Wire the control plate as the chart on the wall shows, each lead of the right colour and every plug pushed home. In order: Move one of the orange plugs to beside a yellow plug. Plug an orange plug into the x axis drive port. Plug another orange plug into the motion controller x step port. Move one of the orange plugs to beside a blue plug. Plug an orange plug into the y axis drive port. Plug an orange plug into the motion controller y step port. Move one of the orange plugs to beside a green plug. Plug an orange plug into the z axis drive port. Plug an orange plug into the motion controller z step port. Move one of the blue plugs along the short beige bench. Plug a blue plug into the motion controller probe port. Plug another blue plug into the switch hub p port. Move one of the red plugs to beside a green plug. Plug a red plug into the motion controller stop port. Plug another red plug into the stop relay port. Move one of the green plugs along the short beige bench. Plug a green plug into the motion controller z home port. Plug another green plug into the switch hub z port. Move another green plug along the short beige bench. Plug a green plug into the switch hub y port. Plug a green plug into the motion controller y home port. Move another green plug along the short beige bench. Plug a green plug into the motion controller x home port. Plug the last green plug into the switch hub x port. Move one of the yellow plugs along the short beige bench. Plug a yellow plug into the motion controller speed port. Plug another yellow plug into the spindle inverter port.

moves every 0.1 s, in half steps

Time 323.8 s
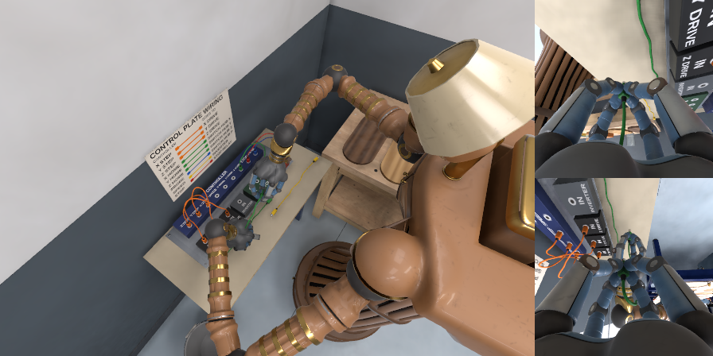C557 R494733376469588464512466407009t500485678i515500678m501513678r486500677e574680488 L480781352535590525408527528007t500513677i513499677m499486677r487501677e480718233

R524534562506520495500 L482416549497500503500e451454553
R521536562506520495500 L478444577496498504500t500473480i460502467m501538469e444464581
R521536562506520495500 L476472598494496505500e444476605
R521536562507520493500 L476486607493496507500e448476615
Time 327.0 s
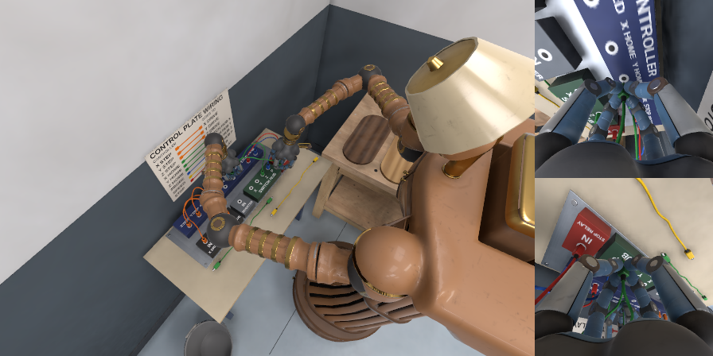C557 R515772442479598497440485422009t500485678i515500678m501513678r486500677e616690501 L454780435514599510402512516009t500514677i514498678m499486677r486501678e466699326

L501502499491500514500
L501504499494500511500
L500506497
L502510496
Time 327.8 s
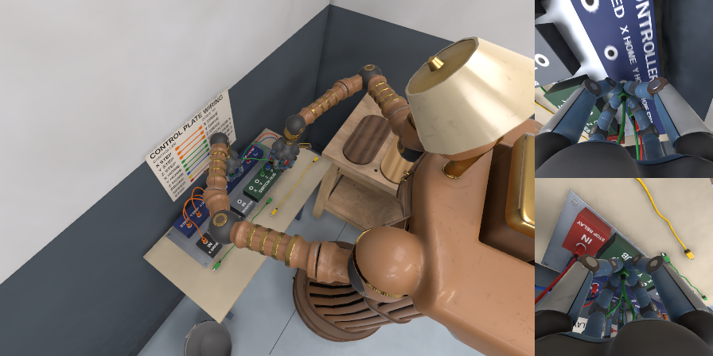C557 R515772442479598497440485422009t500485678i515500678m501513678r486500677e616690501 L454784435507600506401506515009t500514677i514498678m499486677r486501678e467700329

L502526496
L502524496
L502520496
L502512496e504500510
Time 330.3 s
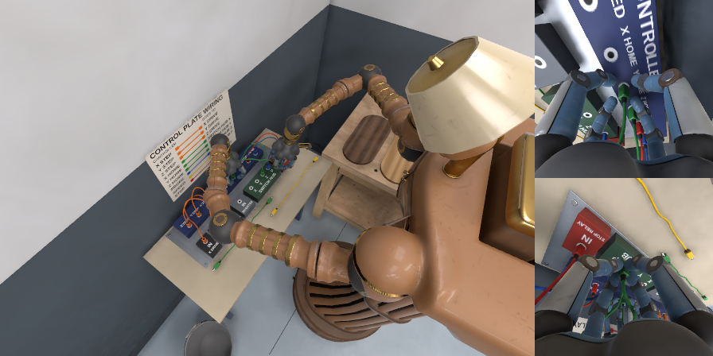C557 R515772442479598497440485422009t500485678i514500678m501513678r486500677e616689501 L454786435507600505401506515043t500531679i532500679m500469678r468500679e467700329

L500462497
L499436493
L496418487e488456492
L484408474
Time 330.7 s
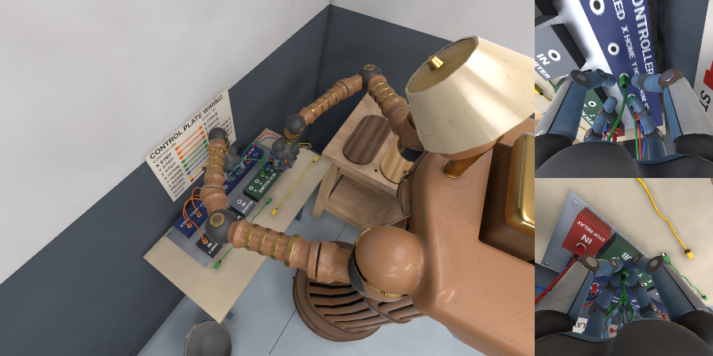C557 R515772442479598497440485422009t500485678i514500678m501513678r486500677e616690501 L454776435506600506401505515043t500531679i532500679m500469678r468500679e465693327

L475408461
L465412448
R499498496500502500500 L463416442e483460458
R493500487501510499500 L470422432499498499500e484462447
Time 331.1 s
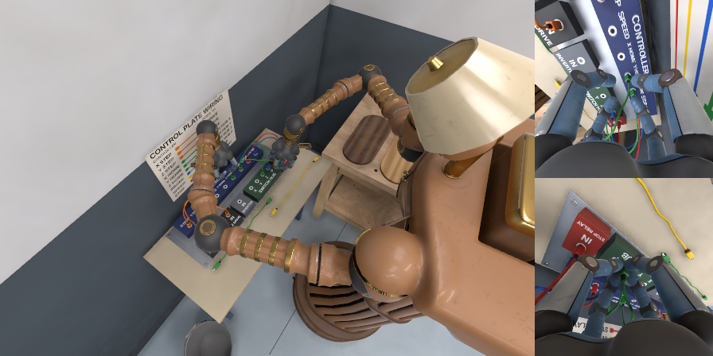C557 R515772442479598497439484422009t500485678i514500678m501513678r486500677e616690501 L447754424506600506401505515043t500531679i532500679m500469678r468500679e460684316

R487502477501518499500 L484426423500494497500e483470437
R475502461501530499500 L507442415502490496500e484480420
R465502448503540497500e413522479 L527458408503486494500e490494409
R460504442504546496500e399520470 L542468404503482492500e492504402
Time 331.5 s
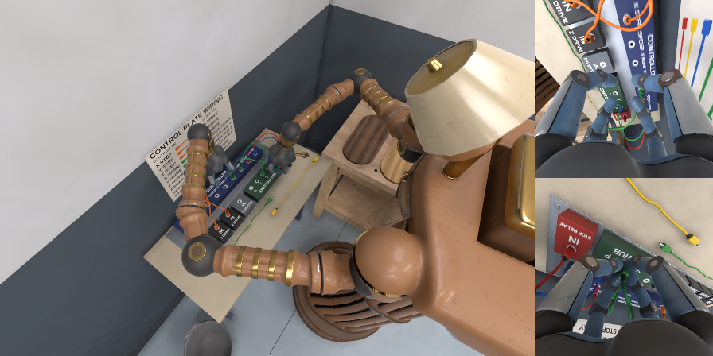C557 R509773435481598502423486437009t500485678i514500678m501513678r486500677e604693498 L447741406507599508401506508043t500531679i532500679m500469678r468500679e456679297

R459504440502548496500e401522463 L548472402503482492500e496506401
R454508447502548496500 L552478403503482492500e503508400
R448506461503544497500 L554476407503482492500
R440508487501530499500 L552478412503484492500
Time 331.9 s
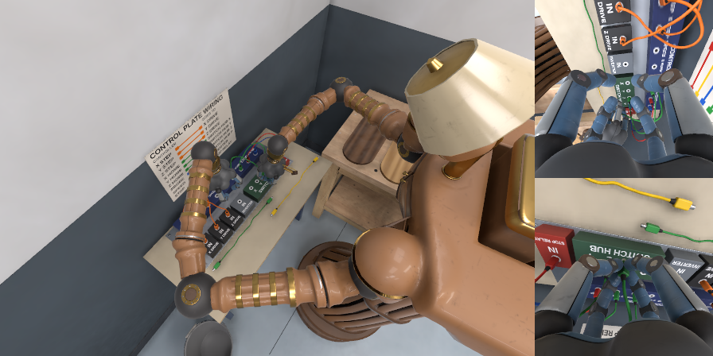C557 R499774424486599510406490468009t500485678i514500678m501513678r486500677e583698490 L458735385510599513401510494043t500531679i532500679m500469678r468500679e457679273

R437510517500516500500 L546480420505484493500
R446516530e477504486 L535486441503488494500e515508440
R459520529e486502491 L524490464500494494500e509500465
R478518520 L513494485
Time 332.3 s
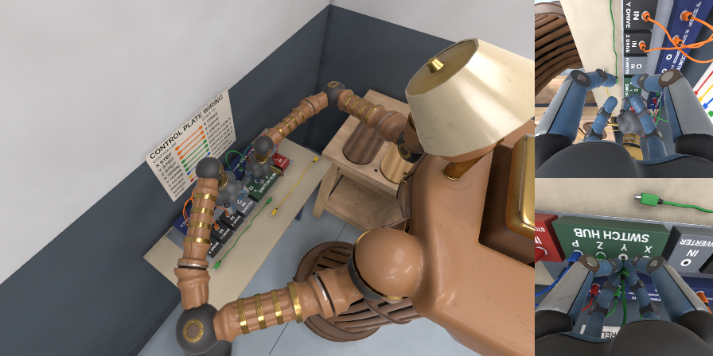C557 R486778429488599511403491475009t500485678i514500678m501513678r486500677e576699486 L465732372511598517402514485043t500531679i532500679m500469678r468500679e460681257

R494516508
hold
L503498500500500500500
L503498500
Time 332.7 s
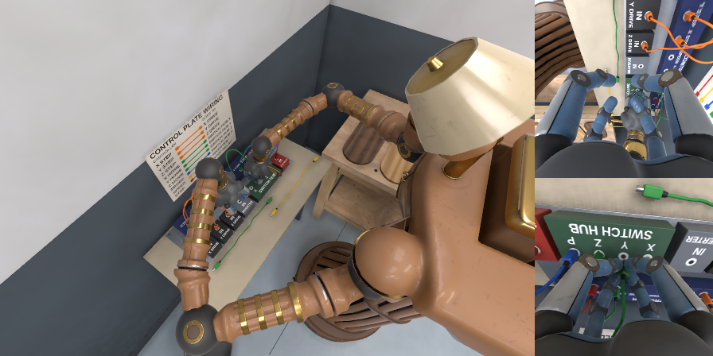C557 R485780430487599511404490475009t500485678i514500678m501513678r486500677e577701486 L465732371512598517402515485043t500531679i532500679m500469678r468500679e460681257

R503498500
hold
hold
R504500502 L504500502
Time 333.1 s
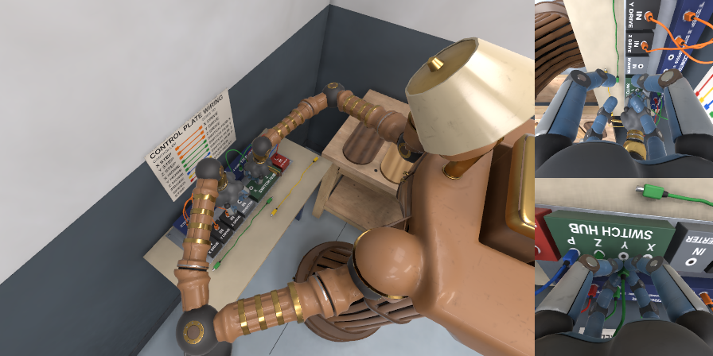C557 R485780430487599511404490475009t500485678i514500678m501513678r486500677e577700486 L465732371512598517402515485043t500531679i532500679m500469678r468500679e460681257

R506500503 L506500503
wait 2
L503498500
hold
R501500499499500499500
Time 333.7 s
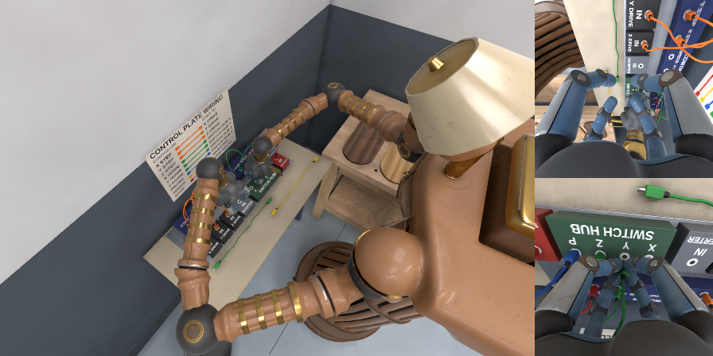C557 R486781430487599511404490475009t500485678i514500678m501513678r486500677e577701486 L466732372512598517402515485043t500531679i532500679m500469678r468500679e460681257

R501506499496500498500
R501510499
R500512500
R501514499
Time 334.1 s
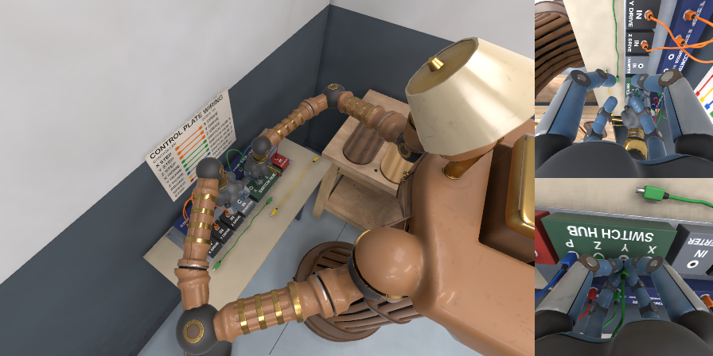C557 R485782430488599509404490475009t500485678i514500678m501513678r486500677e577702486 L466732372512598517402515485043t500531679i532500679m500469678r468500679e460681257

R503516500
R503520500
R503524500
R501526501
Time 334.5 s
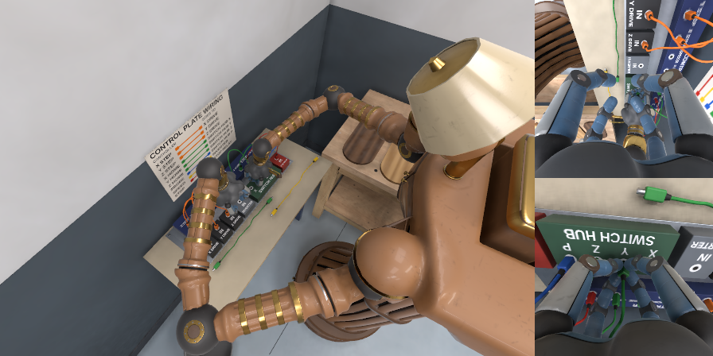C557 R486786430488599509404490475009t500485677i514500678m501513678r486500677e578704485 L466732372512598517402515485043t500531679i532500679m500469678r468500679e460681257

R501522501
R501520501
R501510501499500499500
R501504501e494494500
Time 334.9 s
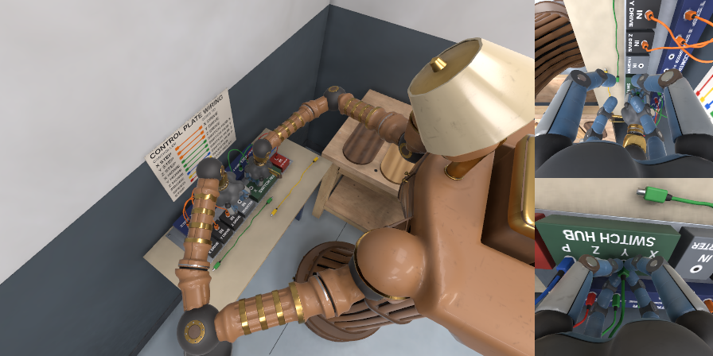C557 R486786430488599509404490475009t500485677i514500678m501513678r486500677e578705485 L466732372512598517402515485043t500531679i532500679m500469678r468500679e460681258

R501502501e493494498
hold
hold
hold
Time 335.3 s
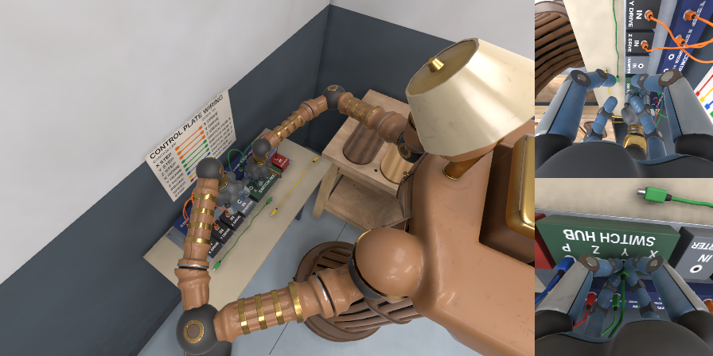C557 R486786430488599509404491475009t500485677i514500678m501513678r486500677e577703485 L466732372512598517402515485043t500531679i532500679m500469678r468500679e460681257

Rt500518489i473500482m499473482r526500483
Rt500503499i495500498m500495498r505500498
Rt500499500i501500500m500501500r499500500
Rt500499500m500501500r499500500
Rt500499499i501500499m500501499r499500499
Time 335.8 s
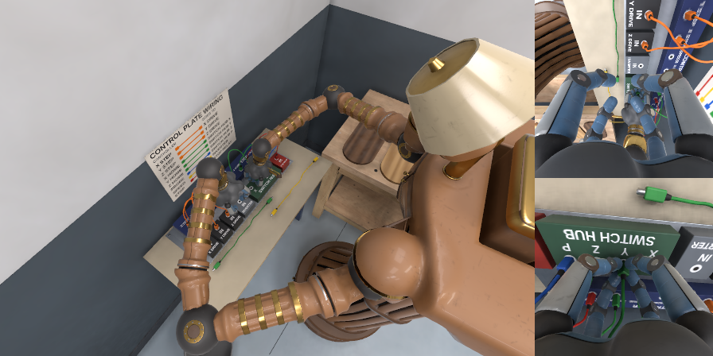C557 R486786430488599509404491475013t500482678i517499678m501515678r484500678e577703485 L466732372512598517402515485043t500531679i532500679m500469678r468500679e460681257

Rt500498499i502500499m500502499r498500499
Rt500492500i509500500m499510500r492500500
Rt500485500i516501500m499517500r485500501
Rt500488501i514501501m499514501r488500502
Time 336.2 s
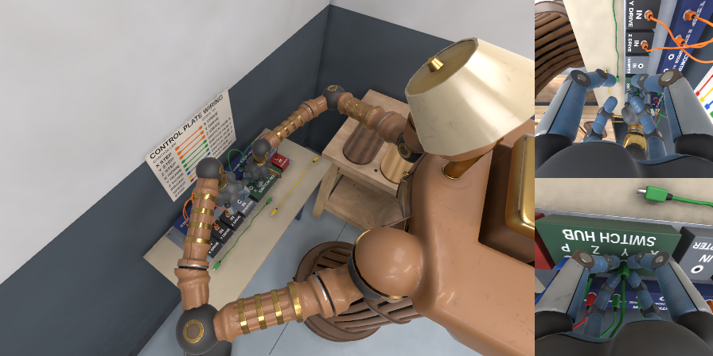C557 R485786430488599509404491475023t500477678i521499678m501520678r480500677e577704485 L466732372512598517402515485043t500531679i532500679m500469678r468500679e460681257

Rt500494501i508500501
Ri502500501r497500501
hold
hold
hold
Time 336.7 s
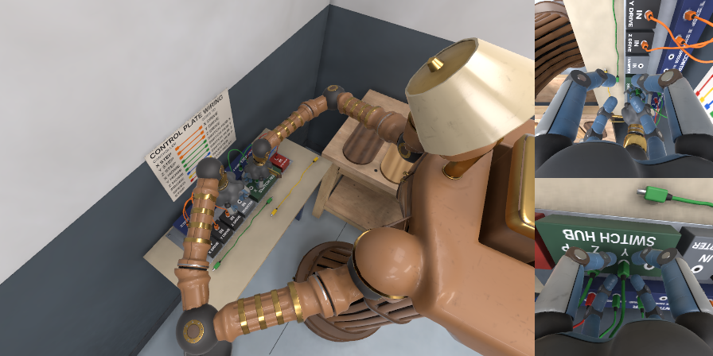C557 R486786430488599509404491475043t500469679i532500679m500531678r469500679e577704485 L466732372512598517402515485043t500531679i532500679m500469678r468500679e460681257

R501484499
R503466500 L503500497
R506440497 L498502486501498499500
R513418493 L492506467503496497500
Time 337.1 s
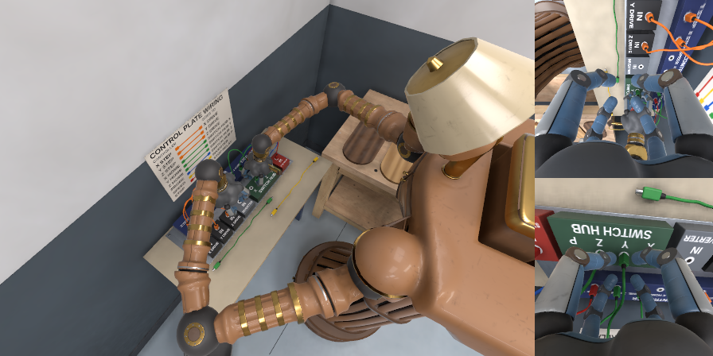C557 R486776430488599508404490475043t500469679i532500679m500531678r469500679e578701486 L465732370513598518402516485043t500531679i532500679m500469678r468500679e460682256

R525408486e500452511 L483514440507494496500
R538410476e504452513 L474522418509490495500
R551414470e504458510 L470524408509490495500
R558418466 L469526407509490495500e551538413
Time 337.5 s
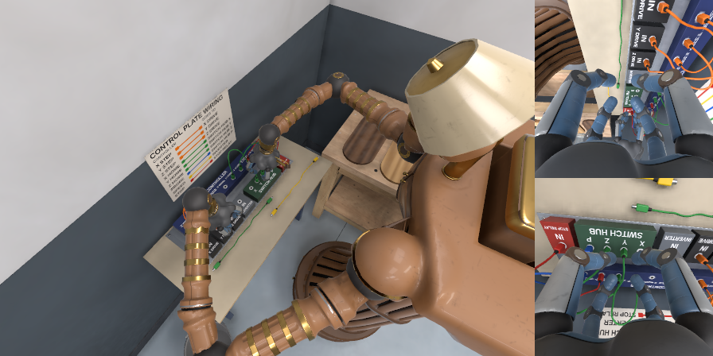C557 R495757424487599509404490475043t500469679i532500679m500531678r469500679e579690490 L459737352515596525404520479043t500531679i532500679m500469678r468500679e469690237

R561424466500490497500 L469526409510490493500e558540415
R558434466499478496500 L470524411510490493500e560540423
R541468476497464494500 L471526410509490495500e561540430
R519504488496452493500 L470524408507490496500e561538439
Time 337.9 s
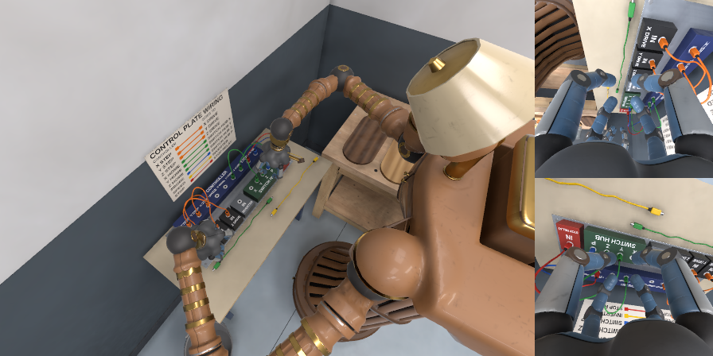C557 R505746418488599506411492455043t500469679i532500679m500531678r469500679e582683492 L451743332517592534407527474043t500531679i532500679m500469678r468500679e483699218

R507522493496446493500 L470524411507492496500e560536445
R505524493497444494500 L470528414510492496500e559532452
R505524493500444494500 L471534415510490496500e558532457
R505522493500444494500 L475542420507490496500
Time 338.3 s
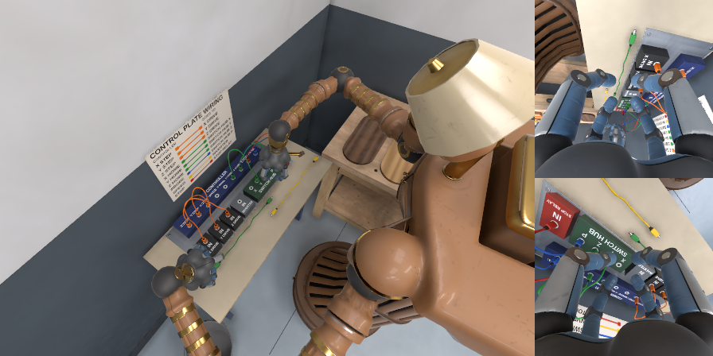C557 R505751416491600501433495426043t500469679i532500679m500531678r469500679e583685492 L445749315518589542410532470043t500531679i532500679m500469678r468500679e497707206

R505524493500446494500 L479556430506492497500
R505526493500446494500 L483566443504494499500
R503524494500444494500 L489572461501496499500e528540498
R503526494502446496500 L495570480501498499500e518532502
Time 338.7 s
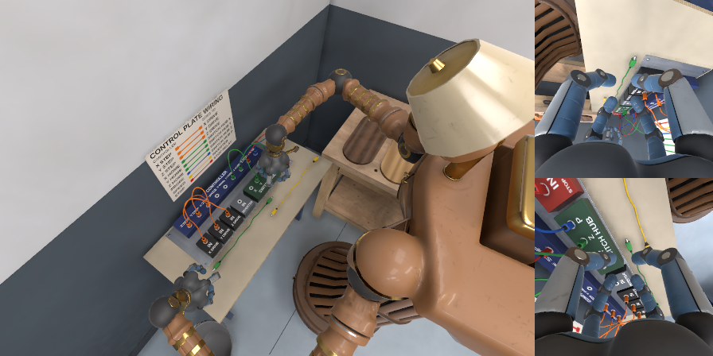C557 R506758414497600498476497403043t500469679i532500679m500531678r469500679e581687491 L440766302518587547412536468043t500531679i532500679m500469678r468500679e507717203

R503542494504448496500 L499552493
R505562493504450496500 L502532496
R506578495501462499500e489532488 L503514497
R506588497501478499500e493538490
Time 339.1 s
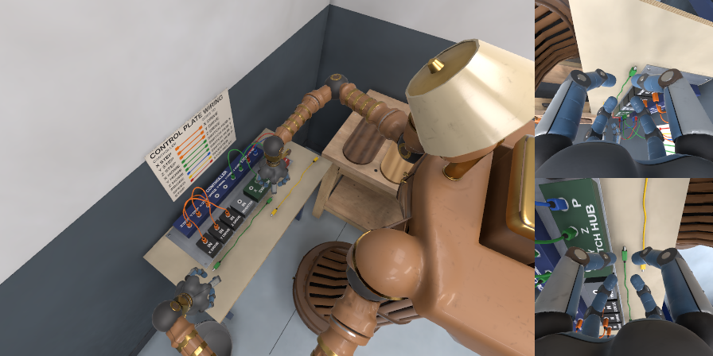C557 R506770413500600500507500400043t500469679i532500679m500531678r469500679e578691489 L440772301518586547412536468043t500531679i532500679m500469678r468500679e509721203

R504588499500490500500e495542488
R503580500500496500500
R503556500
R503534500500500503500
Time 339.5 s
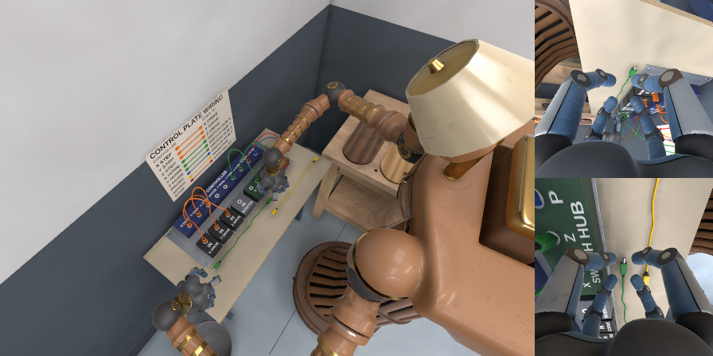C557 R506788412501600500512500401043t500469679i532500679m500531678r469500679e577700486 L440772301518587547412536468043t500531679i532500679m500469678r468500679e509721203

R504516502
hold
hold
hold
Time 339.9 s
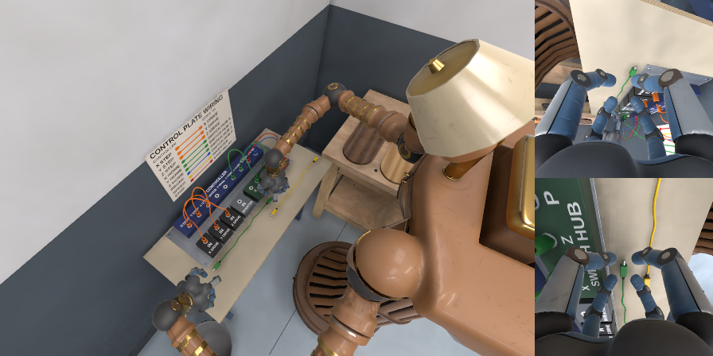C557 R506790413500600500512500401043t500469679i532500679m500531678r469500679e578701487 L440772301518587547412536468043t500531679i532500679m500469678r468500679e509721203

R492502488
R484506477500502500500
R481516471500504500500
R483524475
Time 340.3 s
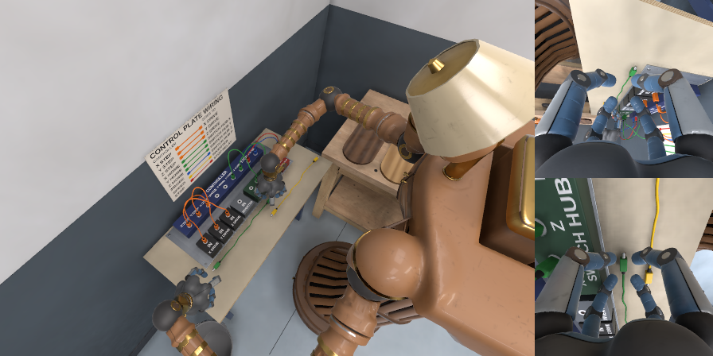C557 R502792407500600500510500401043t500469679i532500679m500531678r473500677e573703483 L440772301518587547412536468043t500531679i532500679m500469678r468500679e509721203

R489530485501502501500
R497536497r494499503
R498530504r491497504
R498520507r488495504e496504496
